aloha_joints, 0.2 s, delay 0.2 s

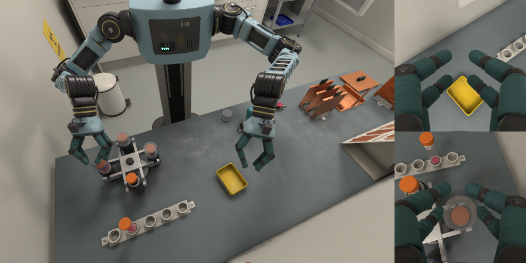R joints 17 54 -6 124 -141 83 -56, 541 -333 996, 71 -5 -70, -7 -100 0, 15, tips 19 -18 128, 19 14 127, -19 29 131, -19 -29 131. L joints 80 39 -69 87 -116 61 -67, 671 126 1046, 65 -30 -69, -43 -90 0, 19, tips 19 18 131, 19 -18 131, -19 -18 131, -19 18 131. Torso joints 671. Base. Camera 861 -94 1541, -55 15 -82, 22 98 4
[1.401, 0.677, -1.206, 1.524, -2.021, 1.069, -1.168, 0.17, 0.019, 0.018, 0.131, 0.019, -0.018, 0.131, -0.019, -0.018, 0.131, -0.019, 0.018, 0.131, 0.303, 0.936, -0.102, 2.166, -2.462, 1.441, -0.984, 0.14, 0.019, -0.018, 0.128, 0.019, 0.014, 0.127, -0.019, 0.029, 0.131, -0.019, -0.029, 0.131, 0.671, 0.000, 0.000, 0.000]

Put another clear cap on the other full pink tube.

[1.400, 0.677, -1.206, 1.523, -2.021, 1.068, -1.168, 0.17, 0.019, 0.018, 0.131, 0.019, -0.018, 0.131, -0.019, -0.018, 0.131, -0.019, 0.017, 0.131, 0.197, 0.930, -0.115, 2.152, -2.530, 1.336, -0.971, 0.14, 0.019, -0.018, 0.128, 0.019, 0.014, 0.127, -0.019, 0.013, 0.127, -0.019, -0.013, 0.127, 0.671, 0.000, 0.000, 0.000]
